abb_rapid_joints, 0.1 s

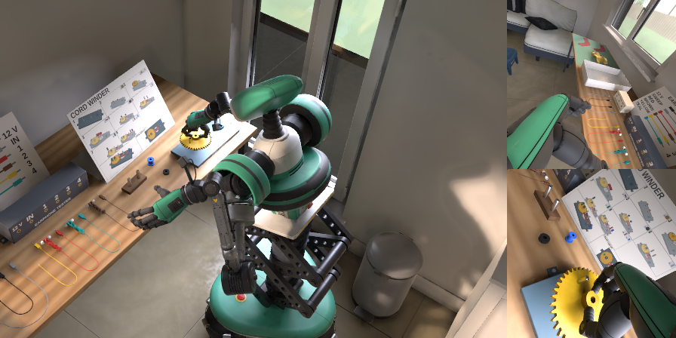R joints 60 29 -45 131 35 -100 31, 471 -33 74, 7 -9 -99, 84 53 1, 12, tips 17 28 107, 18 64 108, 6 45 62, -10 43 56, -22 42 51. L joints -36 42 133 141 87 -106 104, 221 501 349, 85 -1 -53, 8 -99 15, 96, tips 15 12 123, 21 -106 124, 4 -106 125, -13 -107 122, -28 -104 102. Torso joints 122. Base. Camera -570 1242 1613, 36 -60 -72, -81 -58 8
T_ROB_R: MoveAbsJ [60.4,28.7,-45.2,130.8,35.3,-99.8,30.5], vmax, fine, tool0;
T_ROB_R: g_MoveTo 12.0;
T_ROB_R: Set_thumb [17.2,27.5,107.2];
T_ROB_R: Set_index [17.9,63.9,108.3];
T_ROB_R: Set_middle [6.3,45.2,62.5];
T_ROB_R: Set_ring [-9.9,43.0,55.8];
T_ROB_R: Set_little [-21.7,41.6,51.1];
T_ROB_L: MoveAbsJ [-36.3,42.3,133.4,140.9,86.8,-105.9,103.8], vmax, fine, tool0;
T_ROB_L: g_MoveTo 96.0;
T_ROB_L: Set_thumb [15.1,12.0,123.1];
T_ROB_L: Set_index [21.1,-105.6,124.2];
T_ROB_L: Set_middle [4.0,-106.2,125.3];
T_ROB_L: Set_ring [-12.6,-106.9,121.5];
T_ROB_L: Set_little [-28.1,-104.4,102.2];
Set_torso [121.7];
Set_base [0.0,0.0,0.0];

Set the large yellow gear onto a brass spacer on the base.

T_ROB_R: MoveAbsJ [60.1,28.5,-46.2,130.2,33.8,-99.9,31.4], vmax, fine, tool0;
T_ROB_R: g_MoveTo 0.0;
T_ROB_R: Set_thumb [18.0,36.2,103.3];
T_ROB_R: Set_index [19.6,53.2,103.6];
T_ROB_R: Set_middle [6.3,45.2,62.4];
T_ROB_R: Set_ring [-10.0,43.2,55.6];
T_ROB_R: Set_little [-21.0,40.7,51.7];
Set_base [0.0,0.1,0.0];
